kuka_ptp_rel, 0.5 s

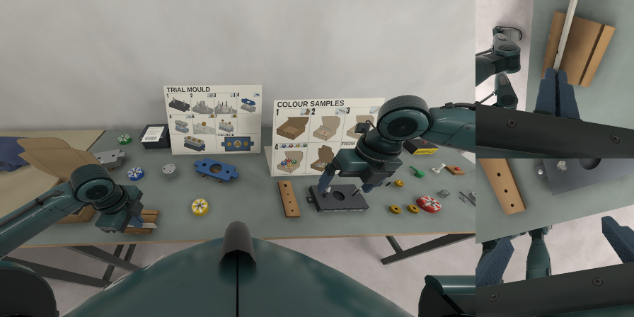R joints 105 72 -105 128 93 -87 56, 347 -282 178, -1 -1 -100, -1 -100 1, 110. L joints 6 63 -21 131 60 -97 134, 306 301 53, 1 0 -100, 100 -3 1, 2. Torso joints 404. Base. Head 0 46. Camera 110 0 533, 70 0 -72, 0 -100 0

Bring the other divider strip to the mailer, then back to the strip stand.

R: PTP_REL {A1 -0.01, A2 -0.06, A3 0.00, A4 -0.05, A5 0.01, A6 0.00, A7 0.00}
L: PTP_REL {A1 -0.84, A2 -0.72, A3 -1.03, A4 -1.18, A5 -1.82, A6 1.36, A7 -0.66}
L: GRIP(3.5)
